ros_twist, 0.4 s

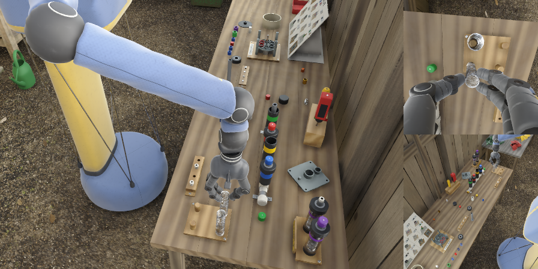R 696 -694 126, -2 0 -100, -100 4 2, 20, tips 0 -22 176, 15 20 178, -15 21 178. Base. Camera 720 -1337 1019, -11 70 -70, 99 16 0

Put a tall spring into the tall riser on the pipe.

twist: {linear: {x: 0.002, y: 0.002, z: 0.119}, angular: {x: 0.00, y: 0.00, z: 0.00}}
gripper: {position: 0.004}
thumb: {thumb_x: 0.000, thumb_y: 0.005, thumb_z: -0.001}
index: {index_x: 0.000, index_y: -0.004, index_z: -0.001}
middle: {middle_x: 0.000, middle_y: -0.003, middle_z: 0.001}
cmd_vel: {linear: {x: 0.000, y: 0.000}, angular: {z: 0.000}}
